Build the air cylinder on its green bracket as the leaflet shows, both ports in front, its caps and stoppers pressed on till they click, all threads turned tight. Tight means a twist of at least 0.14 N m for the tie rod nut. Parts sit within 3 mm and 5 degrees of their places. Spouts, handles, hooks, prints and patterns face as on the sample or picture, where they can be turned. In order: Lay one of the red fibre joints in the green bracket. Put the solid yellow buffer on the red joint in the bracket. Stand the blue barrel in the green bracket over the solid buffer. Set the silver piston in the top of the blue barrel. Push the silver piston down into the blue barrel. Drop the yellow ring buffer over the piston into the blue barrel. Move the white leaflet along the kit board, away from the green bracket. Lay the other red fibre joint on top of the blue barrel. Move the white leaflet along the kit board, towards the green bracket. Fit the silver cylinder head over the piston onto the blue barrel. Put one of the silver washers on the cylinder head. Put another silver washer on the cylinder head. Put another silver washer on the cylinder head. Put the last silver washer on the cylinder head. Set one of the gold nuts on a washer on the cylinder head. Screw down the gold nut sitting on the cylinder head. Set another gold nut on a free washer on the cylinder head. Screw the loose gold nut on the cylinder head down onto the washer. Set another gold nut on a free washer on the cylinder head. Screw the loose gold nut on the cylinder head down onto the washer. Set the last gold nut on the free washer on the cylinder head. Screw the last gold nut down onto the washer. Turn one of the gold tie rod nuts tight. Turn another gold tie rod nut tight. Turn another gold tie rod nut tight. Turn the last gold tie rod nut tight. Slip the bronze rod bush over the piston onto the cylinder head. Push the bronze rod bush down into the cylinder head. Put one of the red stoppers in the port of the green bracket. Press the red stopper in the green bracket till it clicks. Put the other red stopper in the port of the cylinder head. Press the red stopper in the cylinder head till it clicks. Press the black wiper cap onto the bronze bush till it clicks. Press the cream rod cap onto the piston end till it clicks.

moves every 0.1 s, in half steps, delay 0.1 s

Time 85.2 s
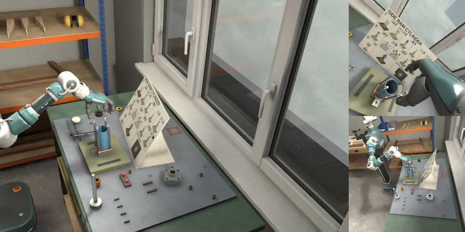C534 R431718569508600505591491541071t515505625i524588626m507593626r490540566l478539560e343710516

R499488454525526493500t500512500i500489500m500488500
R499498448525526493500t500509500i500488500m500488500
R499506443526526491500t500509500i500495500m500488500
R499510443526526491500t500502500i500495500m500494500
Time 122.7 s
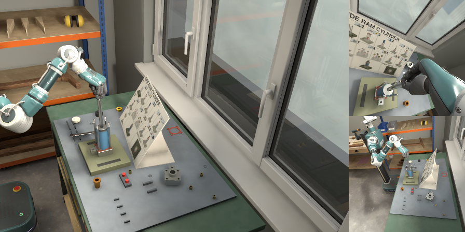C534 R430700574501600500600499494000t515543624i523551625m506549623r490541560l478540555e358700528

R499524496t504534482i496484492m499487493r500501498l500501498
R499524496t504530484i495486493m499489494
R497522497t503519490i496489495m501493496r500501498l500501498
R497524499t503515492m500493496
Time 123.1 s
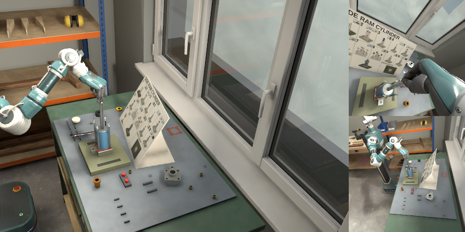C534 R430703573501600500600499494000t517551622i520557627m507547623r490542558l478541553e357701526

R497522499t501518491i500481493
R497526499t500515492i496485494m498495497
Rt501518491i495485494m499494497
R500524500t503521488i496484492m500493496
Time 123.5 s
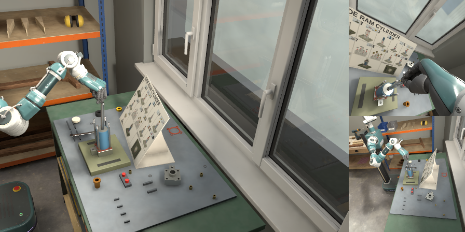C534 R430704573502600500600498494000t515551622i524552626m505542619r490542557l478541552e356701525

Rt503521488i496484492
Rt504521488
Ri495489495m500500501r499500499
R496518506t502516490
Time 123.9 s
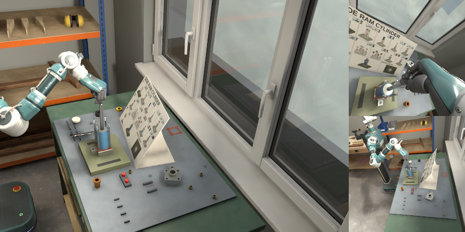C534 R430705573502600500600498494000t516558619i525546623m505538617r490542557l478541552e356701525

R493520509t502517490m500500501l500500499
R491522512t503517489i495488494
R492520513r500501499
R490518514
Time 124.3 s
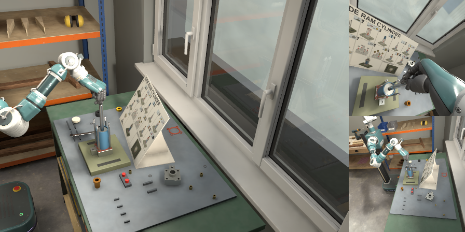C534 R430707574501600500600499494000t514560617i523548624m505538617r490543556l478541551e356702525

R491520512
R494514506m500499500
R494512502t505515491
R494512500
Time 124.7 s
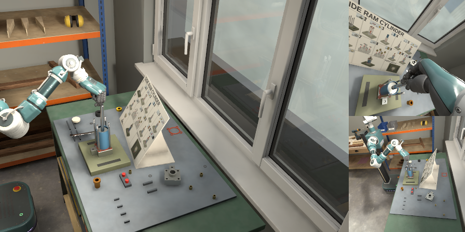C534 R429711576500600500600500494000t514560617i522548624m505539618r490543556l478541551e355704525

R496514501m500498499
Rt505515490
Rt504512492i497488494m500499499r500501499l500501499
Rt502504498i499493496m500503501r500501498l500501498
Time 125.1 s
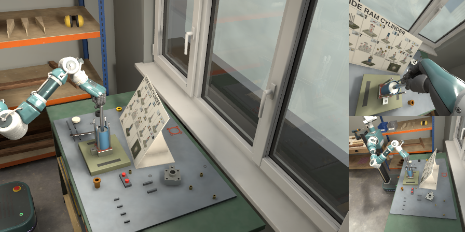C534 R429712576500600500600500494000t515560618i523548624m505539618r490543556l478542551e354704525

Rt500496503i500498498m500507503r500501498
R496496501t498488507i500503500m500510505r500501498l500501498
R496486501t498487507i501503500m500511505r500500501l501500501
R497472503r500499503l501499503
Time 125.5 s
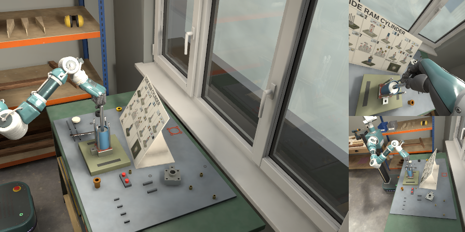C534 R429712576500600500600500494000t516559620i525550623m505544620r490544554l478543549e355704525

R495462504t498484505i501501500r500498506l501497505
R493460505t498485505m499507503r500497506l501498506
R495462504r500498505l501498505
R497470503t497486504r500499503
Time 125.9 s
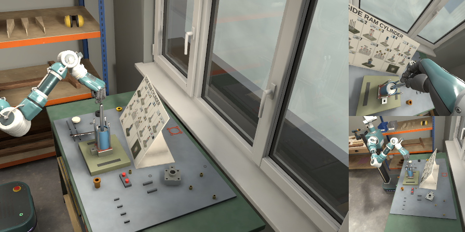C534 R428704577500600500600500494000t516557621i526550623m505546620r490541561l479540556e357702527

R497482503t497487504i501501501r500500502
hold
R496498501t497489504i501501501m500505503r500500499
Rl500501499
Rt497492503i502503501m499504502
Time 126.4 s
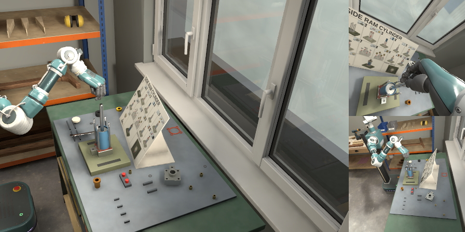C534 R428702577500600500600500494000t516556621i526549624m505546620r490541562l479540556e358701528

Rt506494502i504512503m499509505
Rt529504494i509539504m501536511r500496513l501499504
Rt541519481i507568492m499571505r497517547l498503528
Rt536534467i501575474m500587483r492567555l489534547
Rt511541460i497551473m499565475r493600523l484580526
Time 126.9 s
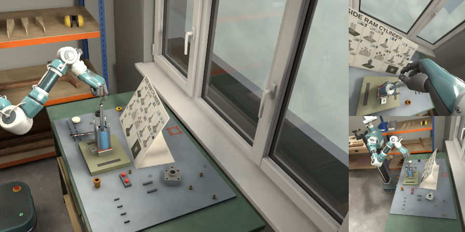C534 R428702577500600500600500494021t551566610i536604624m504601632r489544596l476538575e358701528

Rt499530470i495524482r495581492l485574503
Ri495508492m500510491r500538482l489542485
Rt497506493i496504496m501506494r500511491l497511492
R498500501t497502499i498504496m501505494r500507493l498505495
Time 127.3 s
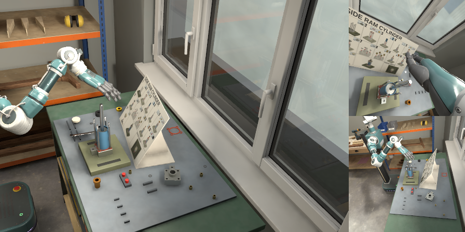C534 R428702577500600500600500494028t556602575i529640601m503649607r483638604l462617591e358701528

R502508499500500494500t497501501i499503496r500506494l498505495
R509518497499500485500t497501502i499503496m500501499r500504496
R514530493498500477500t499501500m500499500
R520538491500500468500t501500500m500500499e462508458
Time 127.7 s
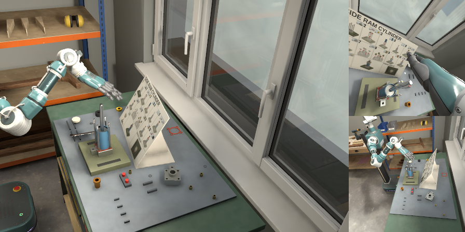C534 R430705576507600500600493494028t553604575i527642599m504652604r483645597l460623585e355703525

R525544491500500464500t503500499i499502498m500501498
R526546491499500462500i500502498m500503497
R527546493498500465500i500502497
R523540494500500468500i500502497
